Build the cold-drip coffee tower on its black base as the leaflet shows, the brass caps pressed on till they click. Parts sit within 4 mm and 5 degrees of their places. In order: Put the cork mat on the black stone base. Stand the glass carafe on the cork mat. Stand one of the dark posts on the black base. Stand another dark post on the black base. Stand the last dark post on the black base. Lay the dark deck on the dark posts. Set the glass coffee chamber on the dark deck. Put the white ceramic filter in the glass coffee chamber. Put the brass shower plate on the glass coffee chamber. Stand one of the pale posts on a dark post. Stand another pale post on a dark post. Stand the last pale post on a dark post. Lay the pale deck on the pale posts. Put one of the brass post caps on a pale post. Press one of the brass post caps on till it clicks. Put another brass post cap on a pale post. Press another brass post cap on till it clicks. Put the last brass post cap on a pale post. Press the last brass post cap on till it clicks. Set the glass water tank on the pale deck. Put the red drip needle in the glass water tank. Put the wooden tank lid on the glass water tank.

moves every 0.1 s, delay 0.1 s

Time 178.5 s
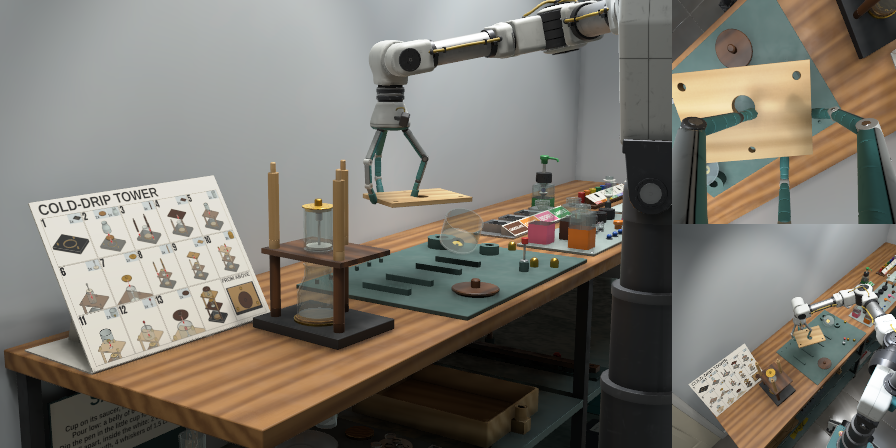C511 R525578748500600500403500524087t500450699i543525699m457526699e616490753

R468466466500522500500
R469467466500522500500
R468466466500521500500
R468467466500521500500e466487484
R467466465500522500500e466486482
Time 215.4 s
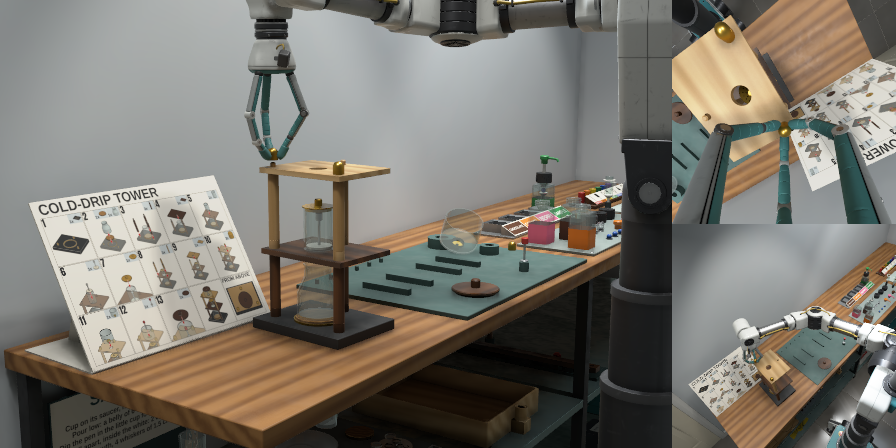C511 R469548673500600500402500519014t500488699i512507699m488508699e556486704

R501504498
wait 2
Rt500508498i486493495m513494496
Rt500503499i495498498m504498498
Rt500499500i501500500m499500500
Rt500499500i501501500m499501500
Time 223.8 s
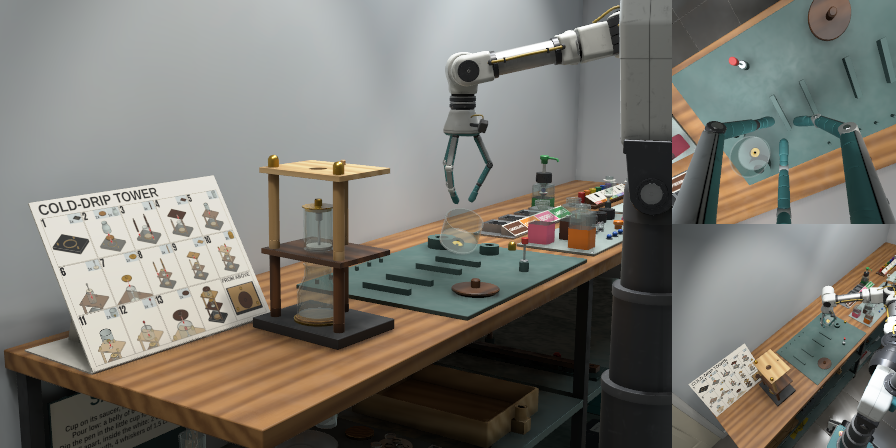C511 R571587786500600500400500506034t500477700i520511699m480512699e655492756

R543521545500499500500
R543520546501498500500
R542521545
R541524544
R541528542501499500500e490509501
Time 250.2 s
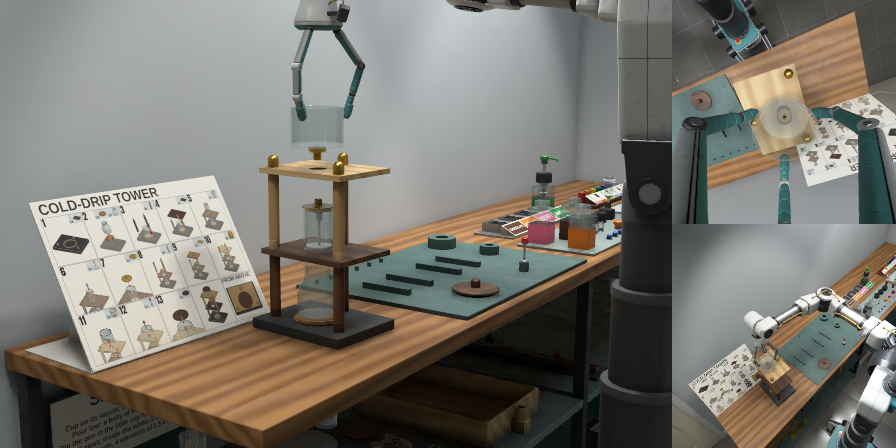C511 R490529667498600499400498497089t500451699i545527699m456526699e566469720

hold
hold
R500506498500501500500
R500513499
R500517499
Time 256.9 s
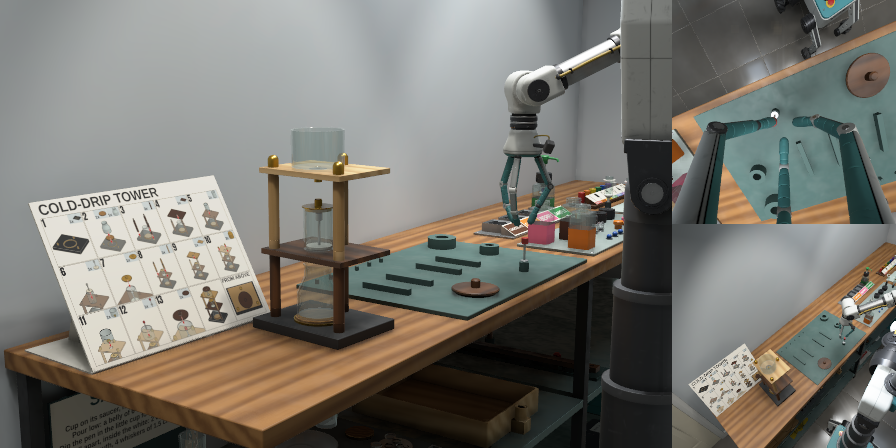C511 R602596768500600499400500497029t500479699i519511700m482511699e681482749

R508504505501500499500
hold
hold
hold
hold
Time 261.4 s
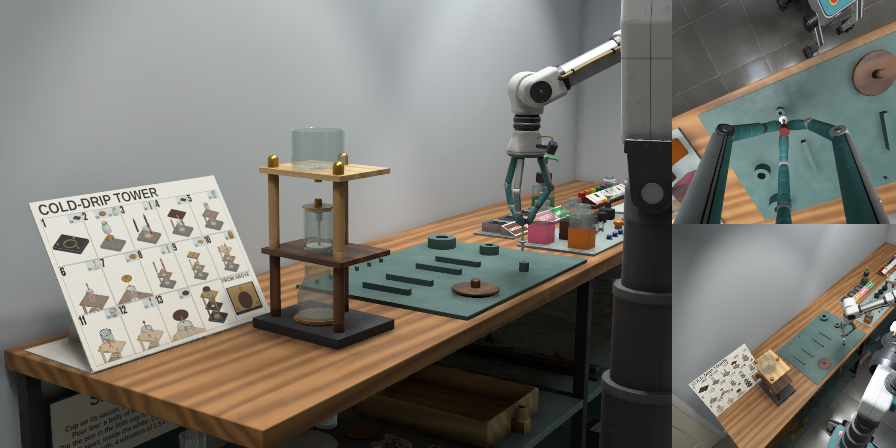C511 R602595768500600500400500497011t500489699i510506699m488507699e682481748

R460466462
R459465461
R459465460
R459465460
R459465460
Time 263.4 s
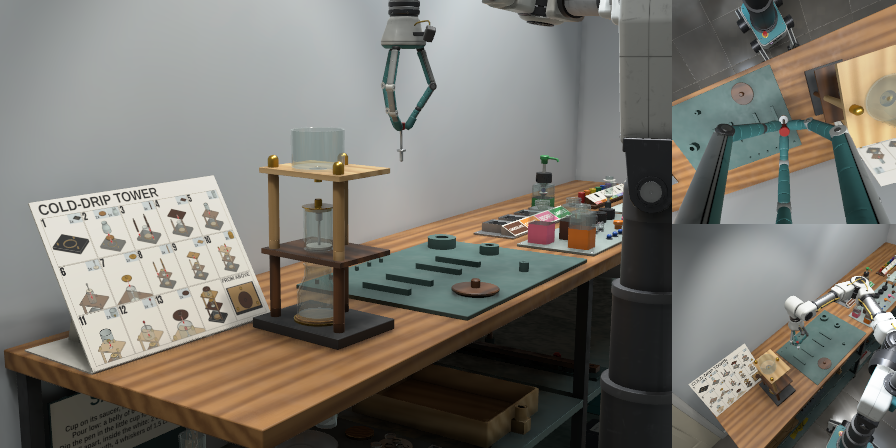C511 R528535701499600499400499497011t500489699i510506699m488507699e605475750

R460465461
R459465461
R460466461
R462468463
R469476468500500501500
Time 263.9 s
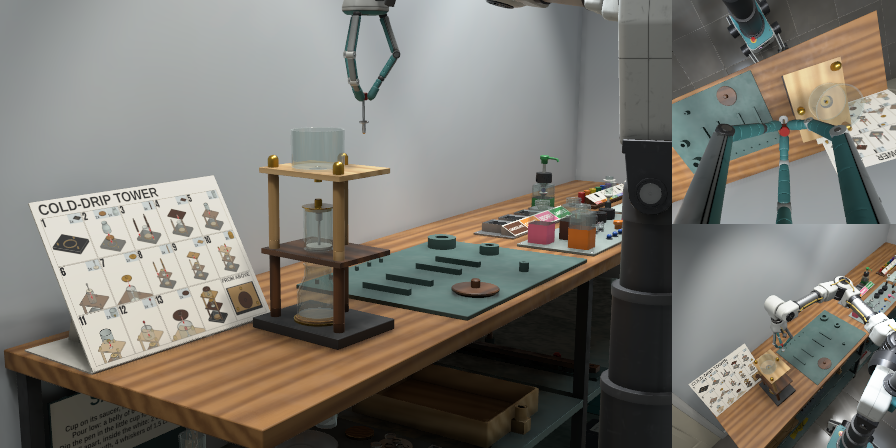C511 R509520684499600499400499497011t500490699i510506699m488507699e583466736

R475485474
R478493478
R478497478e482495479
R477499477500500501500
R478499477
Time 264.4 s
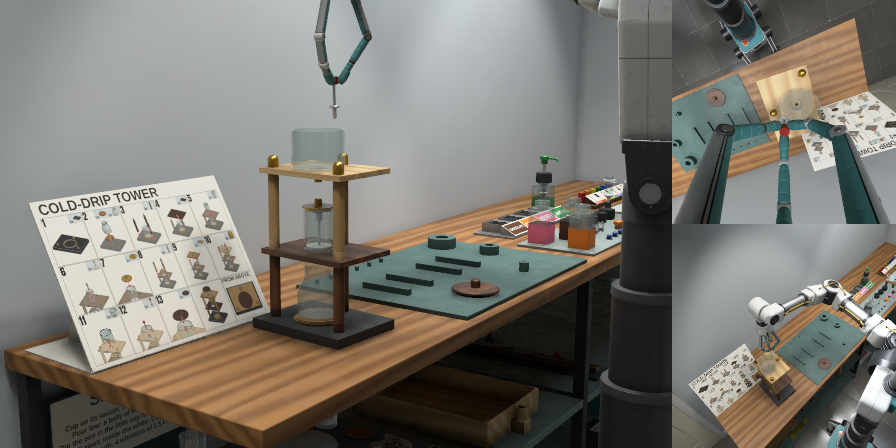C511 R496514672498600499400498497011t500490699i510506699m488507699e571462724

R485499483
R493499491
Rt500508498m512493496
hold
R501499499
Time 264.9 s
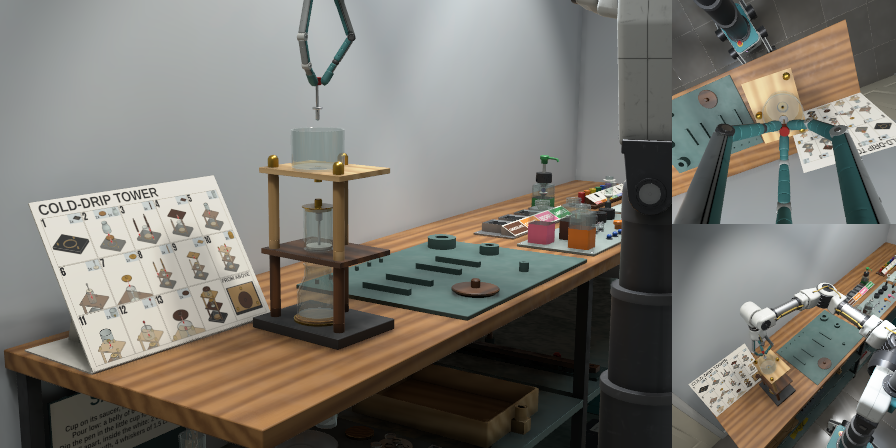C511 R490514666498600499400498497011t500490699i510506699m488507699e566461717

hold
hold
R500508498500500499500
R500517499500500498500
R500525499
R500528499
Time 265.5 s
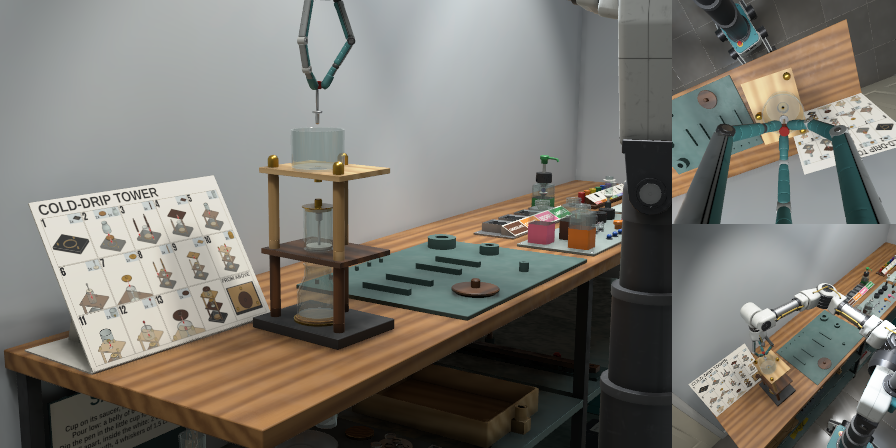C511 R490517666499600499400499497011t500489699i510506699m488507699e565462718

R501529498
R501528498
R501526498
R501524498
R500520498e499510501
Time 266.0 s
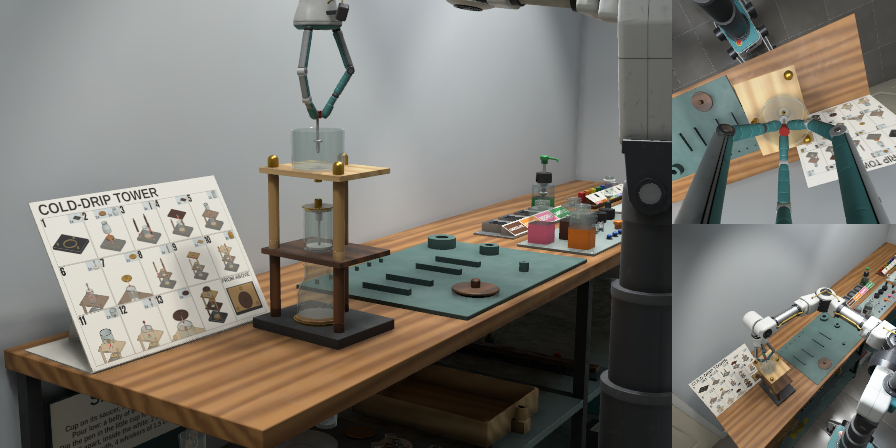C511 R490529667499600499400499497011t500489699i510506699m488507699e565469719

R501517498e501507502
R500515499
R501515499
R501509499
R501504498
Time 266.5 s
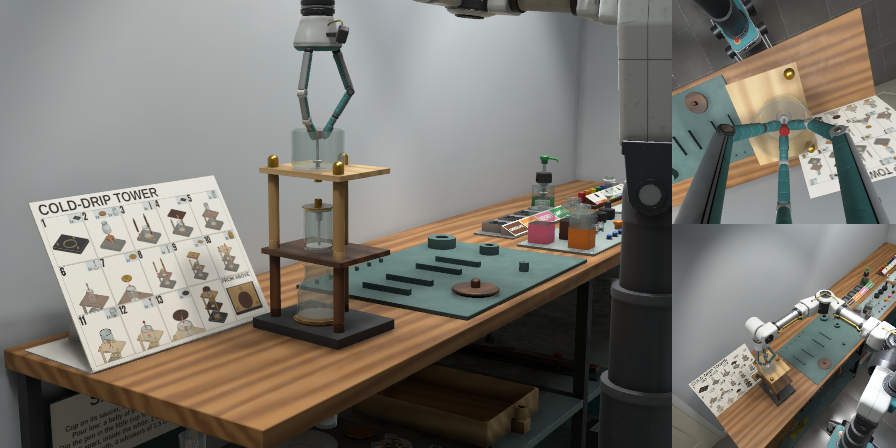C511 R490538667499600499400499497011t500489699i510506699m488507699e565473720

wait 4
R501500498
hold
hold
Ri486492494m513493495
Rt500510497i484491493m515492494
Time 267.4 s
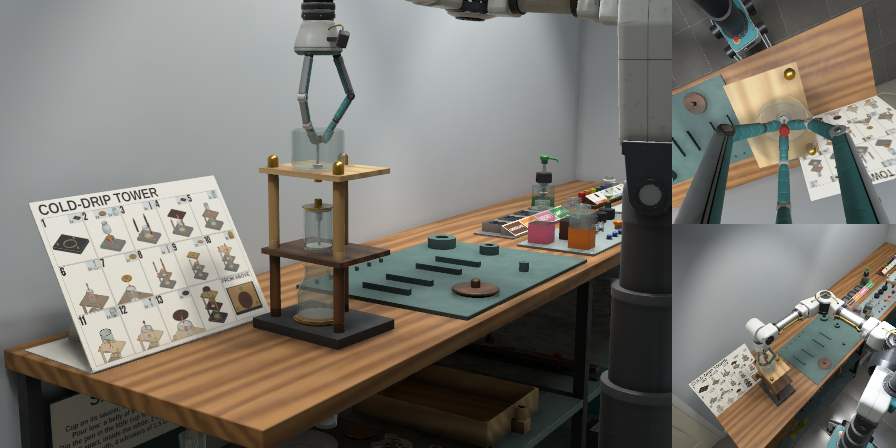C511 R490539666499600499400499497011t500489699i510506699m488507699e565474720

Rt500511496i483490492m516491493
R501500499500500499500t500509497i486492494m513493495
Rt500503499i495497499m504498499
Rt500499500i501500500m499500500
Rt500498500i501501500m499501500
Rt500498500i502501500m499501500
Rt500498500i502501500m498501500
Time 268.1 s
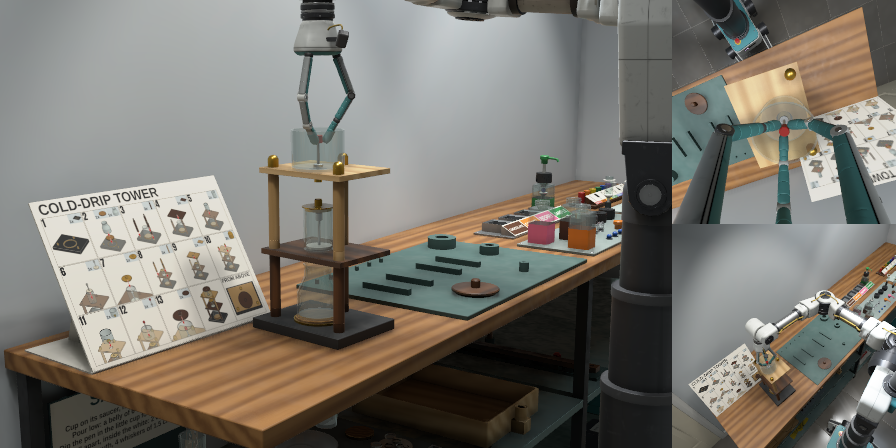C511 R490539667500600499400500497014t500488699i511507700m487507699e565474720

Rt500498500i502501500m498501500
Rt500498500m499501500
R500497498t500498500m501500500
R500491498i501500500
R500483498
R501479498
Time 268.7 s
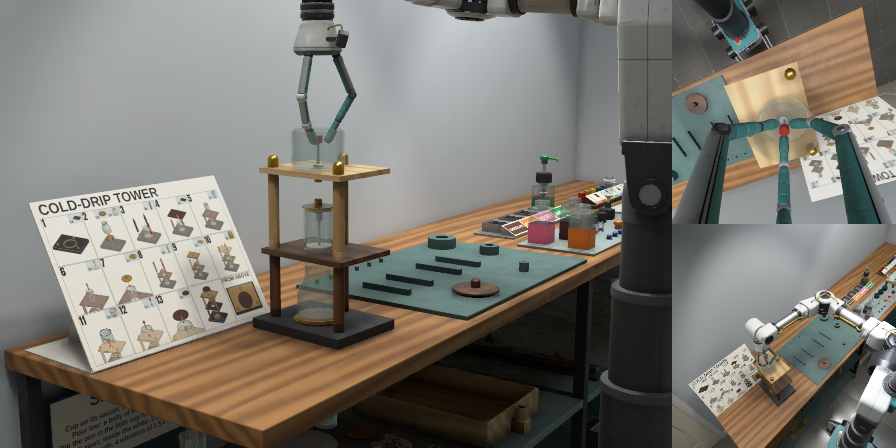C511 R490539667500600499400500497019t500484699i514508700m486508699e565474719

R501480498
R501486498
hold
hold
hold
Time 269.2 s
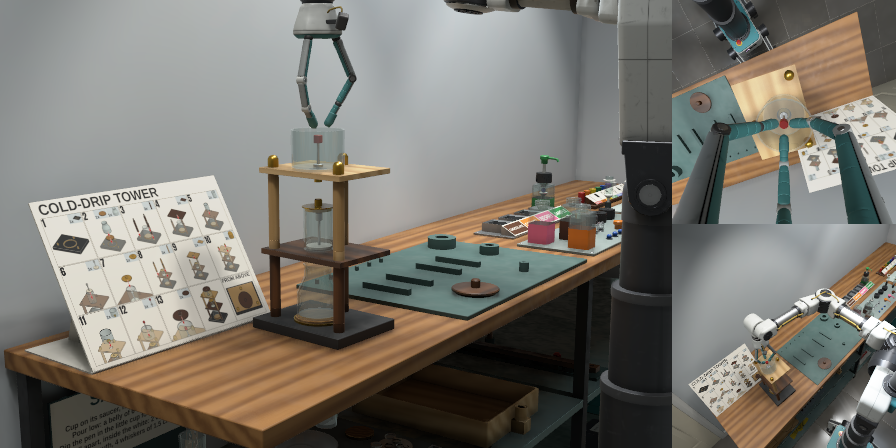C511 R490532666500600499400500497019t500484699i514508700m486508699e565470719

R506495503t500497500i503502500m497501500
R513491507t500493500i506504500m494504500
R525491516
R534495523e529498532
R537498524
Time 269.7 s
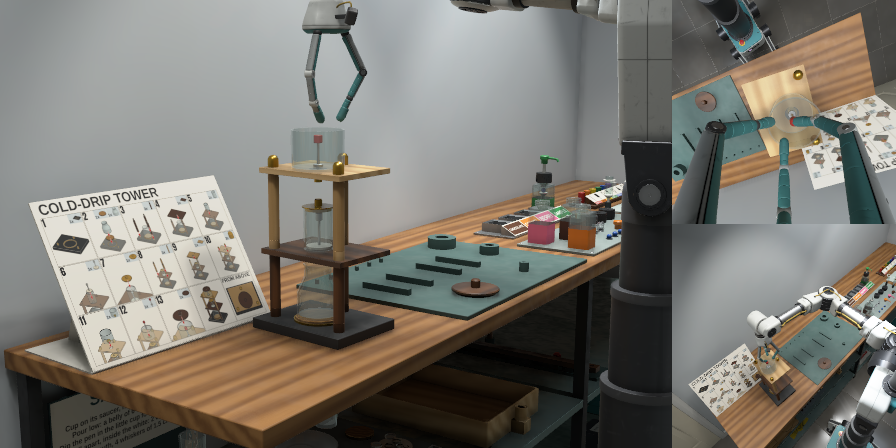C511 R495530670500600499400500496033t500477699i520511700m481512699e568470723

R533499522
R527502517
R523507514
R525519515
R529531518
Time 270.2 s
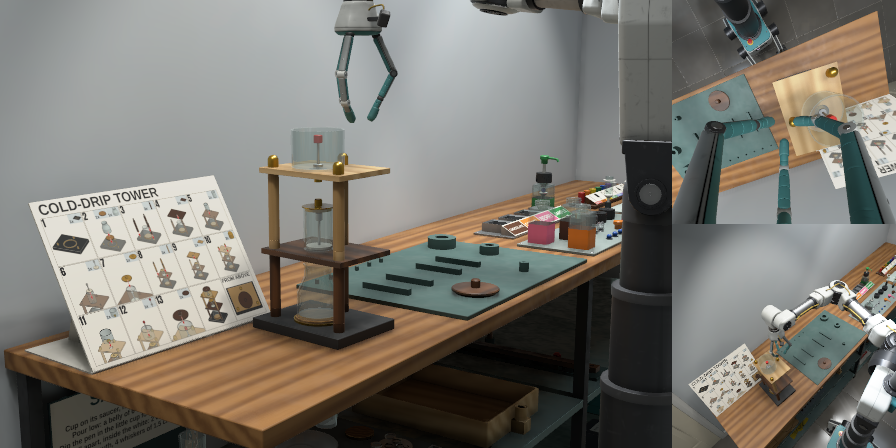C511 R509531680500600499400500497033t500477699i520512700m480512699e580470735

R533540522
R535544523
R537546523e539522523
R537546523501500500500
R537546524
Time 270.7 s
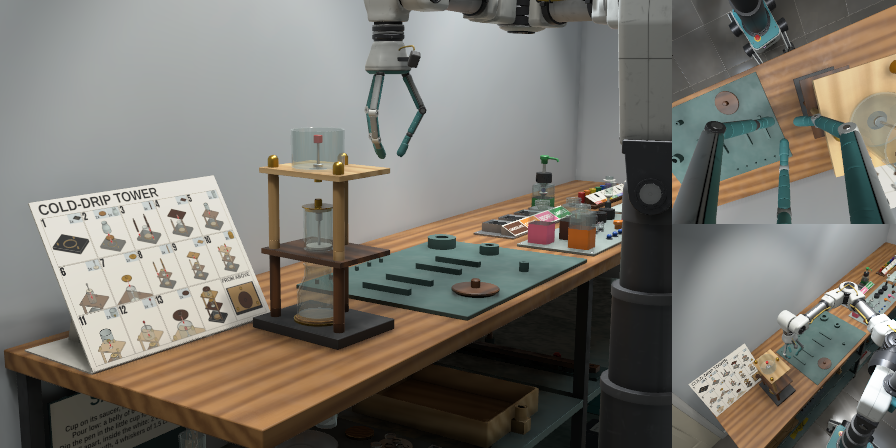C511 R524550690500600499400500497033t500477699i520512700m480512699e595480745

R537546524
R536546524
R536546524
R537546523
R537546524
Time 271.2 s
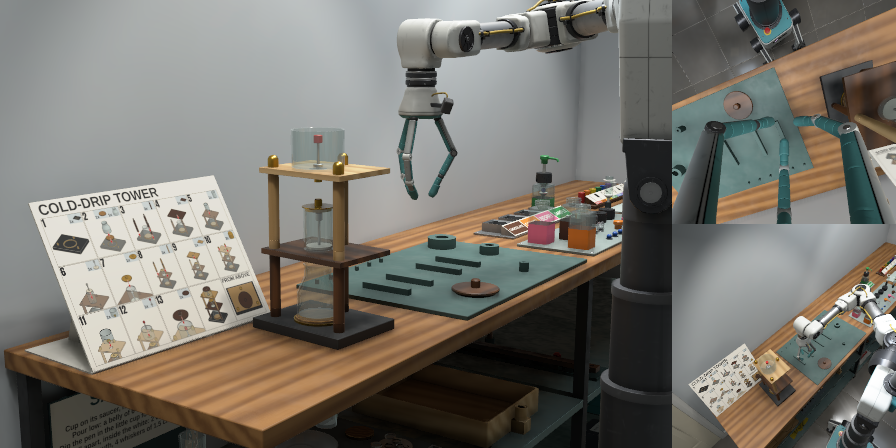C511 R540572702500600499400500497033t500477699i520512700m480512699e614490753

R537546524e543512507
R536546524
R536545524
R536545524
R536545524
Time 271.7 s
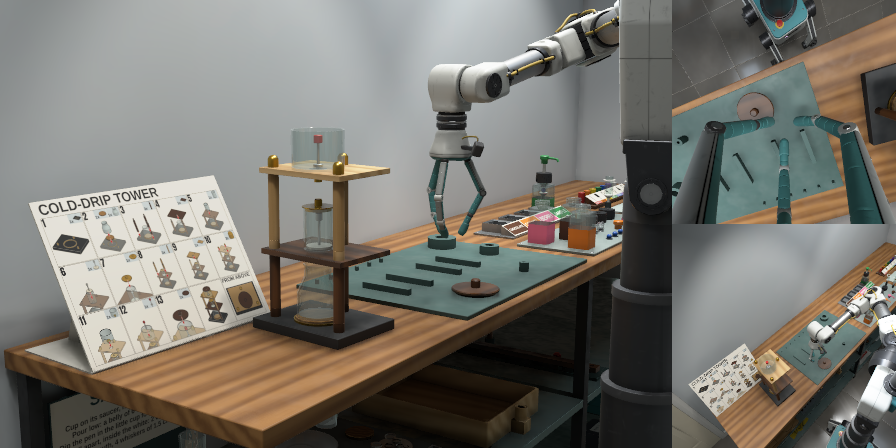C511 R556593713500600499400500497033t500477699i520512700m480512699e632496756

R535544522
R530537519
R523528514501500500500
R514516508
hold
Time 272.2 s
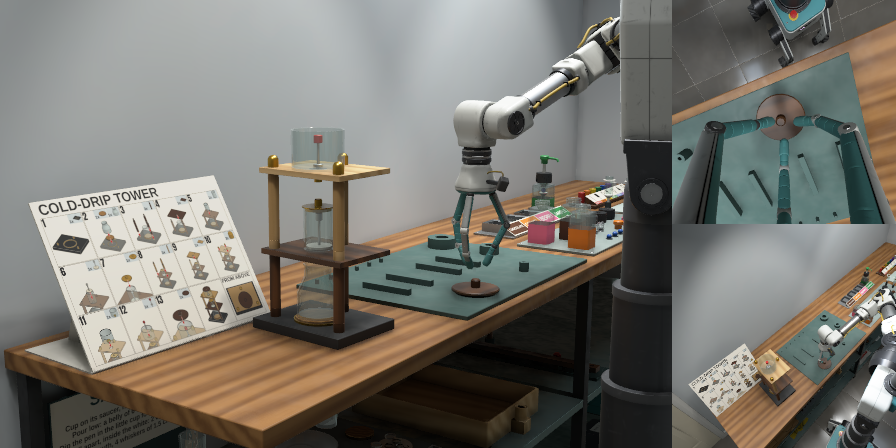C511 R569610723500600500400500497033t500477699i520512700m480512699e646499755

hold
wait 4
R499498499
hold
hold
hold
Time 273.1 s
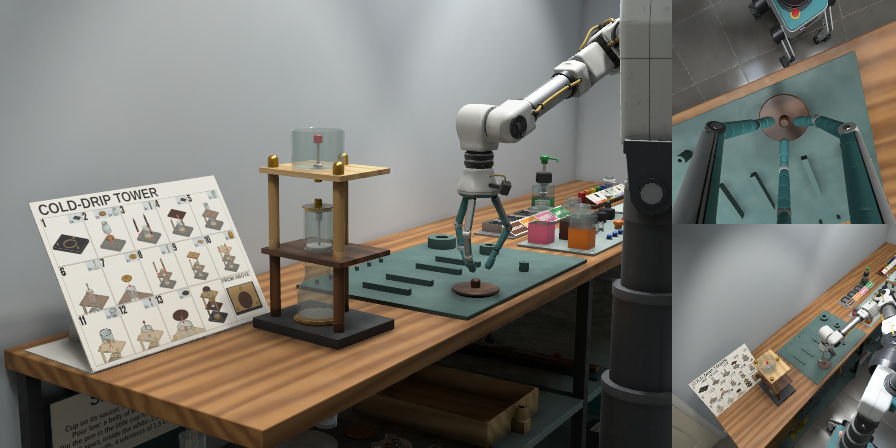C511 R570611723500600500400500497033t500477699i520512700m480512699e647500755

R501508499
R501518499
R501524498e494506499
R500522498
R500513499
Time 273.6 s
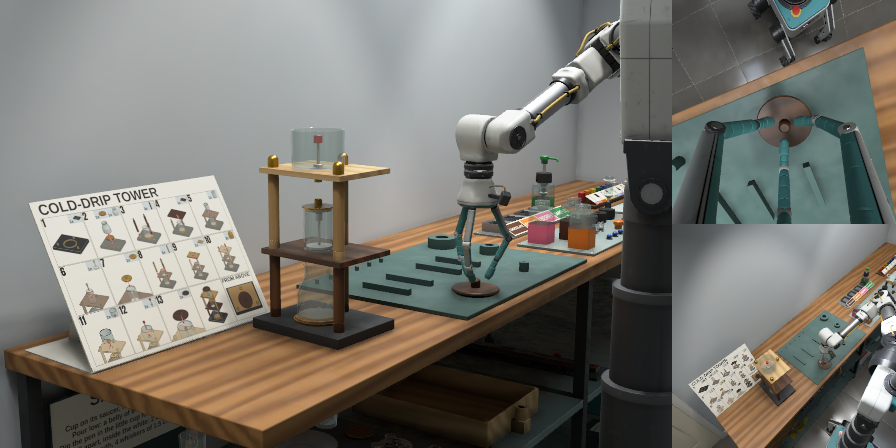C511 R570617723500600500400500497033t500477699i520512700m480512699e645502755

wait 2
R500499498
hold
Rt500502500i497498500m502498500
Rt500505500i495497500m504497500
hold
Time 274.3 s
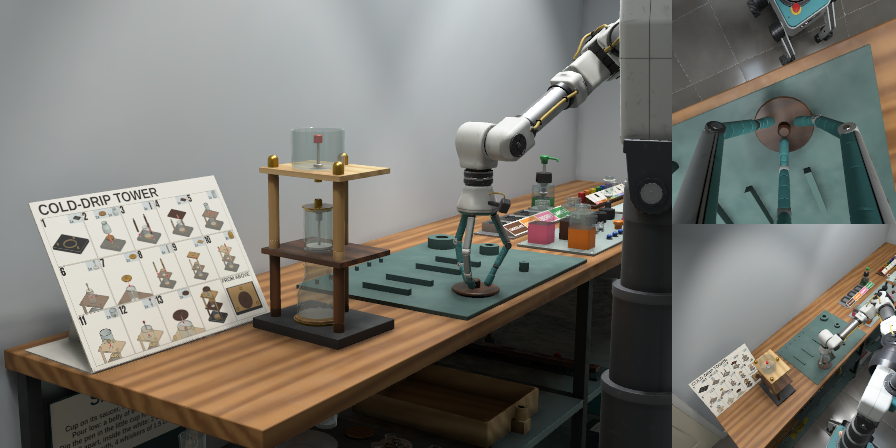C511 R570620723500600500400500497032t500477699i520511700m480512699e644503754

Rt500505500i495497500m504498500
Rt500505500i495497500m504498500
Rt500505500i495497500m504498500
Rt500505500i495497500m504498500
Rt500503499i494497498m505497499
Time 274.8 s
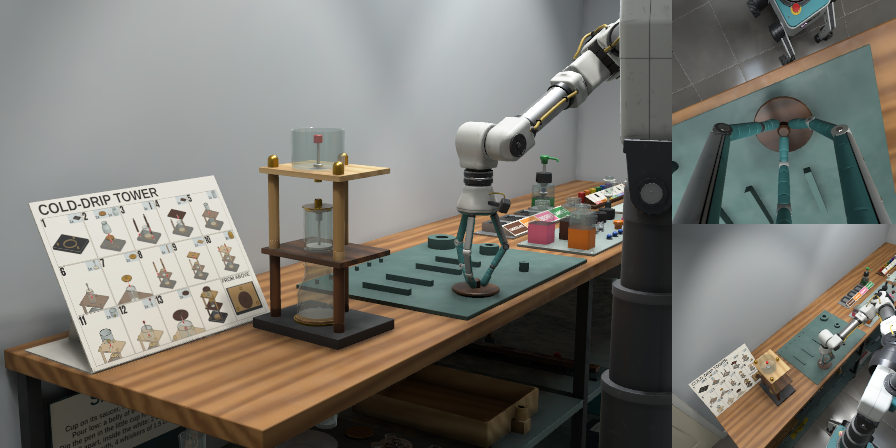C511 R570620723500600500400500497017t500486700i512507701m486508700e644503754

Rt500509496i487492494m513493495
Rt500515494i480488490m520488491
R501498499t500516494i479488490m521488490
R500491499
R500483499
R500479499
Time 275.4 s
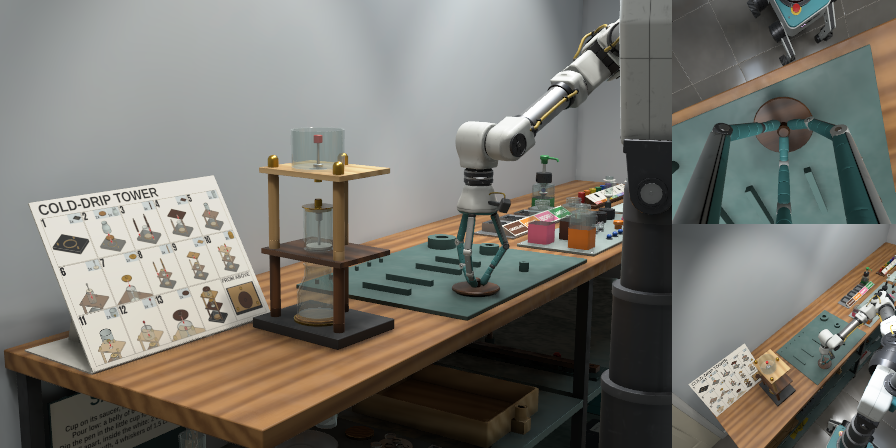C511 R570619723500600500400500497014t500487699i511506699m487507699e644503755

R501480498t500514495i480490491
R501486498
hold
hold
hold
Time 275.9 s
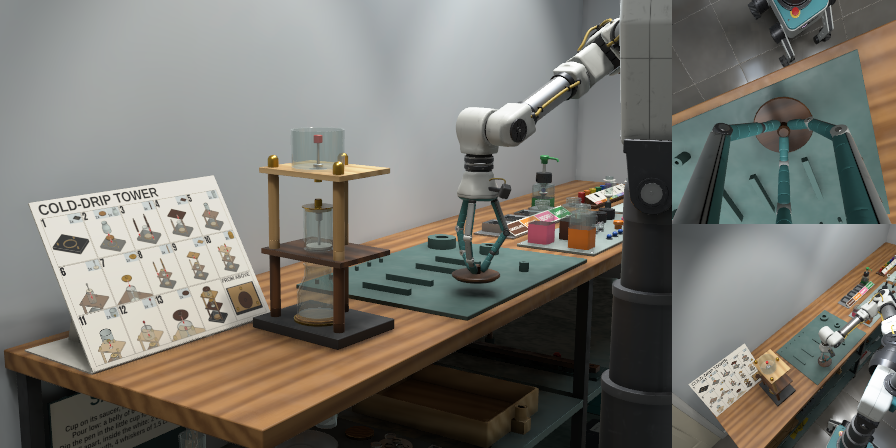C511 R570613723500600500400500497014t500487699i511506699m487507699e646500755

R493488494
R486477488
R477464481
R472458478
R468453476
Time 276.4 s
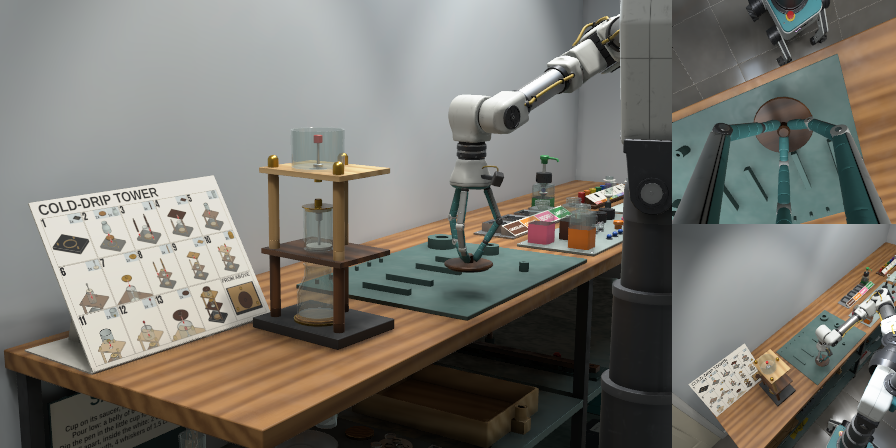C511 R564604719500600500400500497014t500487699i511506699m487507699e643499755

R467451475e470487501
R467450475
R468450475
R468450475
R468451475
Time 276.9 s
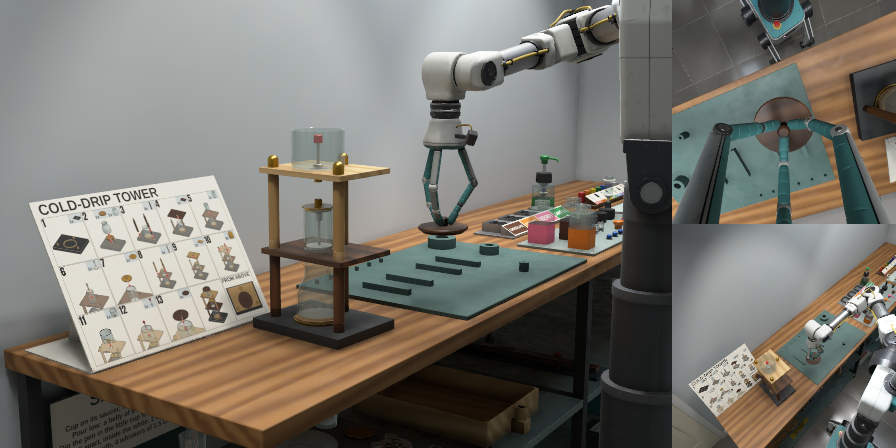C511 R550583709500600500400500497014t500487699i511506699m487507699e628494755

R467451475
R467451475i479491491m521488491e463481492
R467450475e462477490
R468450475
R468450474
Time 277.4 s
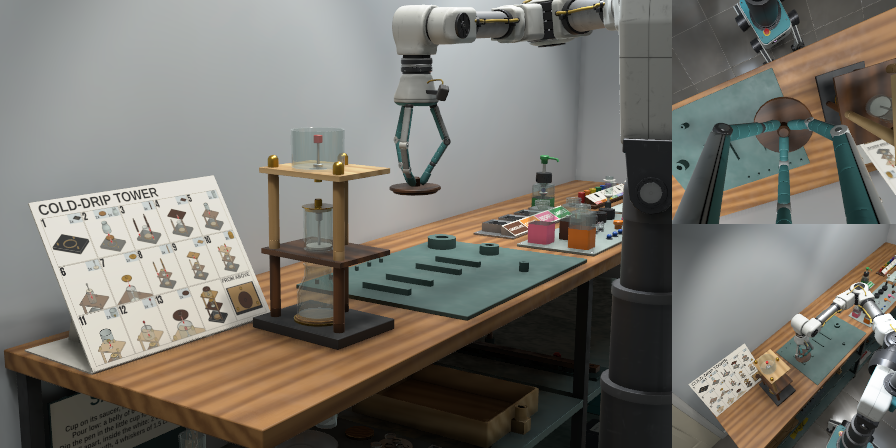C511 R534561698500600500400500497014t500487698i510507699m487507699e610487752

R468451475
R468451475
R468451475
R467452474
R465454473e465475475
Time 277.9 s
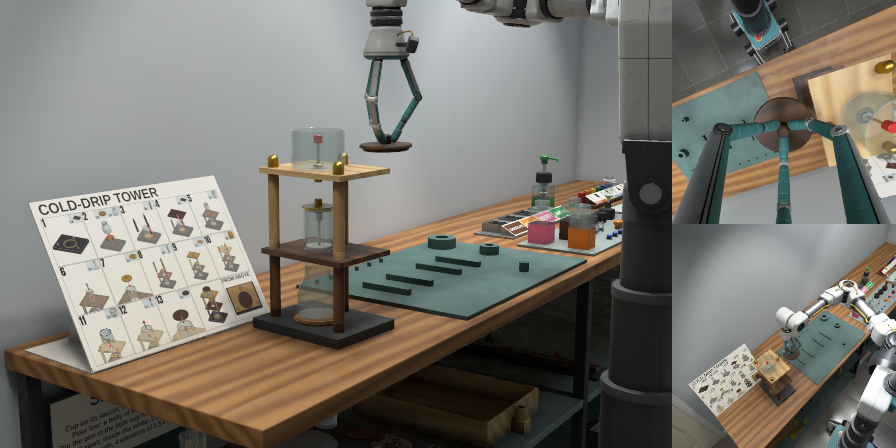C511 R520539688500600500400500497014t500487698i510507699m487507699e593476744

R461462470e462478470
R457471466e461482466
R454483464
R453491464
R459497469
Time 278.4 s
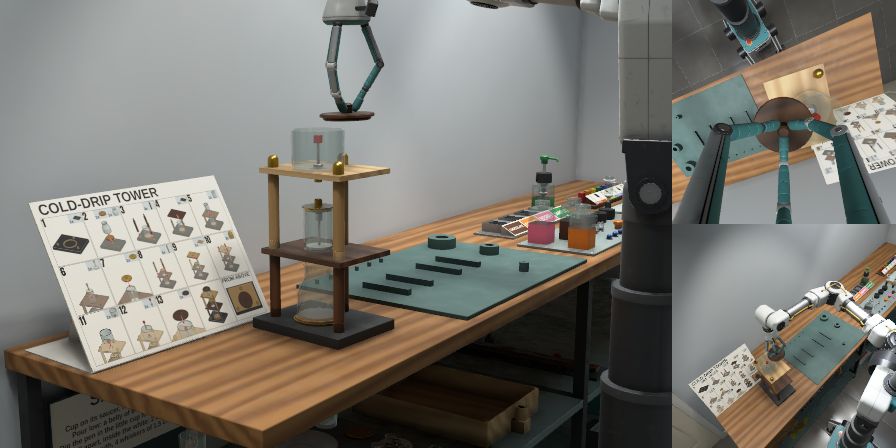C511 R501526674501600500400501497014t500487698i510507699m487507699e575467730

R468499475
R482499485500501501500
R493499493
hold
hold
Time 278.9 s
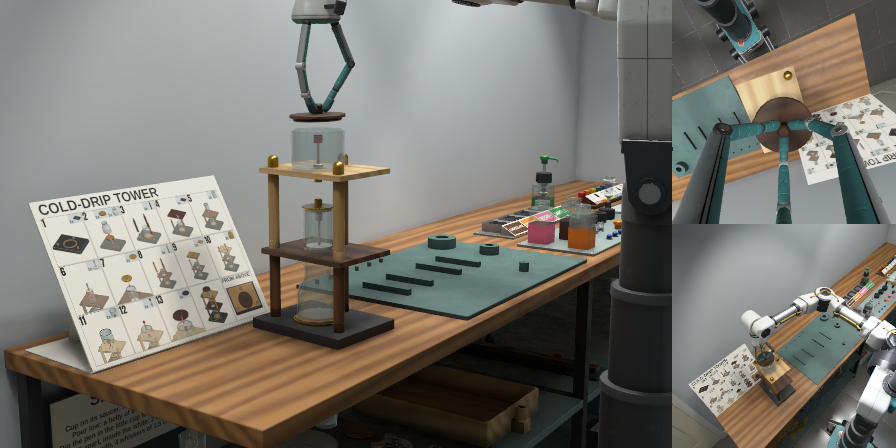C511 R490526666501600500400501497014t500487698i510507699m487507699e564467717

hold
hold
R501505498
R501510498500499500500
R501514499
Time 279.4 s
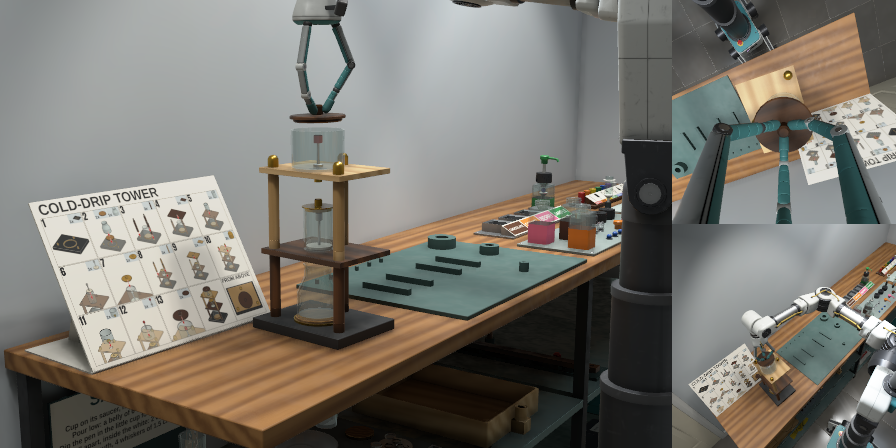C511 R490527666500600500400500497014t500487698i510507699m487507699e565467718

R500512499
R500508499
hold
hold
hold
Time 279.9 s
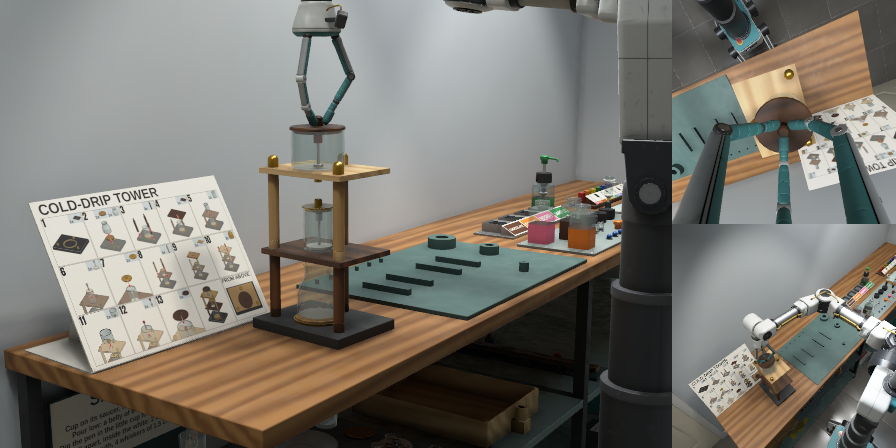C511 R490531667500600500400500497014t500487698i510507699m487507699e565470718

Rt500510497i485492494m516491493
Rt500503499i495497498m506497498
Rt500499500i501500500m499500500
Rt500499500i501501500m499500500
Rt500498500i501501500m499501500
Rt500498500i501501500m498501500
Rt500494500i506503500m495503500
Rt500489500i511506500m491505500
Rt500487501i513507500m490506500
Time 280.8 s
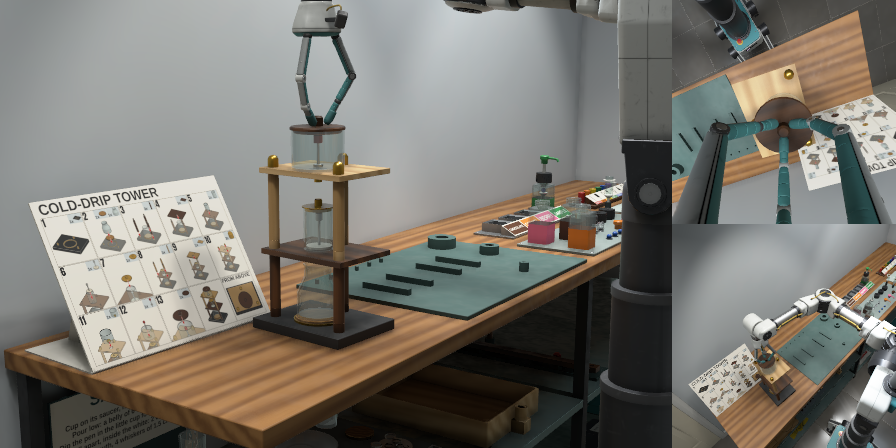C511 R490531667500600500400500497023t500482699i514509700m483510699e565470718

hold
hold
hold
R501498498t500499500
R502490498
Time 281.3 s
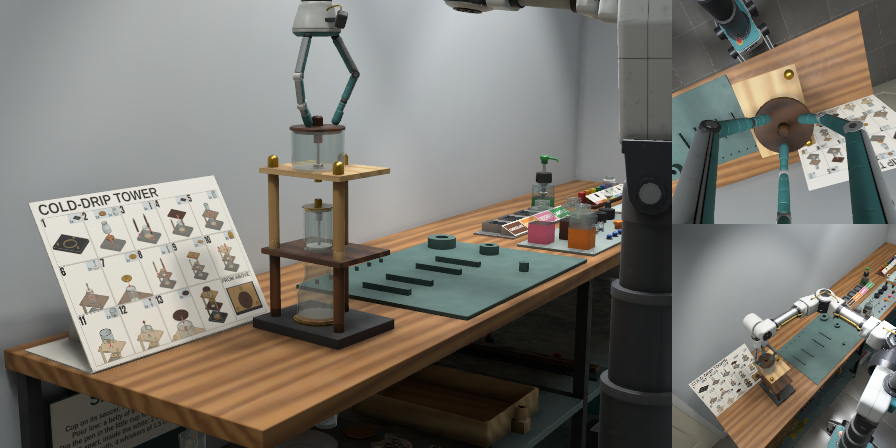C511 R490531667500600500400500497049t500469700i527516700m473516699e565470718

R504482498
R512480498e505488505
R522483497e511490512
R534484497e516492518
R543485496e520494522
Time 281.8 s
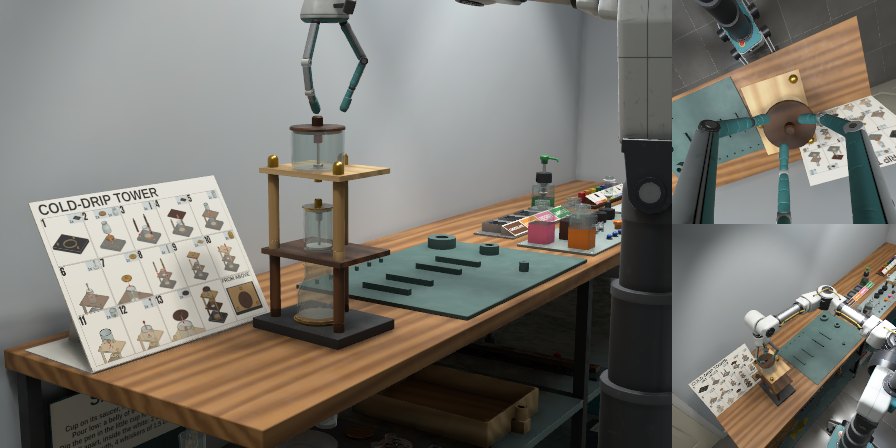C511 R495525666500600500400500496050t500469700i527516700m473516699e567466720

R547484496e523491523
R547484496e523492522
R541486496e519493517
R531489496
R518493497
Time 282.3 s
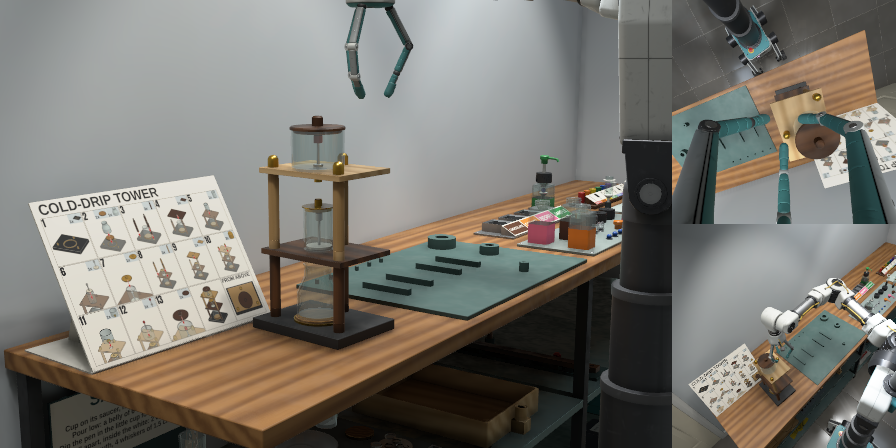C511 R514519665499600500400499496050t500469700i527516700m473516699e576463730

hold
hold
hold
hold
R501499498
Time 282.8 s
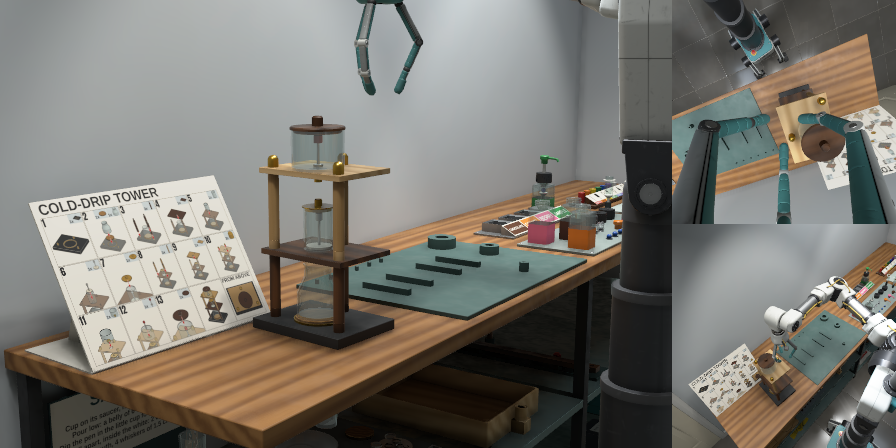C511 R517517665500600500400500497050t500469700i527516700m473516699e578462731

hold
hold
hold
hold
hold
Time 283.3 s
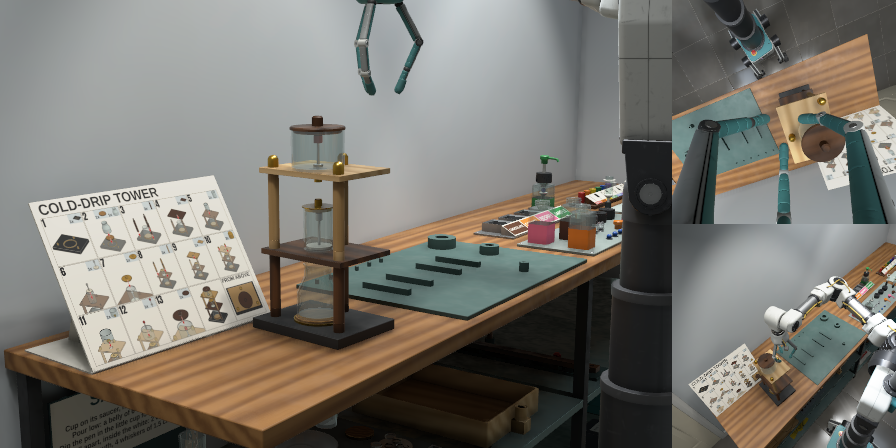C511 R517517665500600500400500497050t500469700i527516700m473516699e578462731

hold
hold
hold
hold
hold
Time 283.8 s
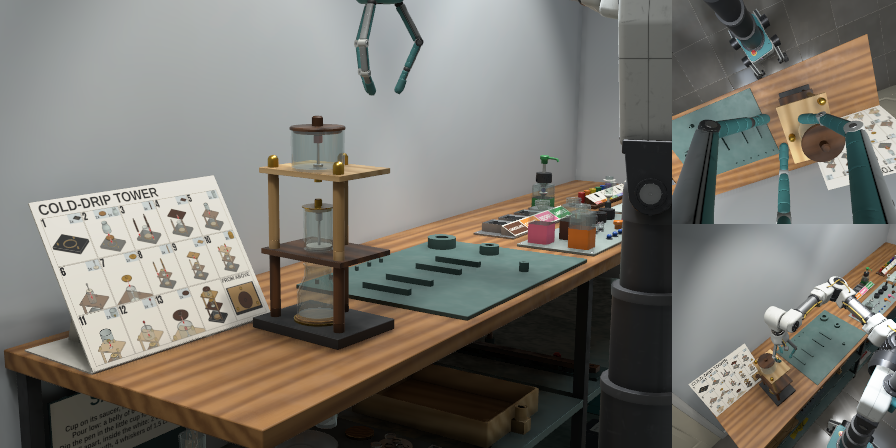C511 R517517665500600500400500497050t500469700i527516700m473516699e578462731

done
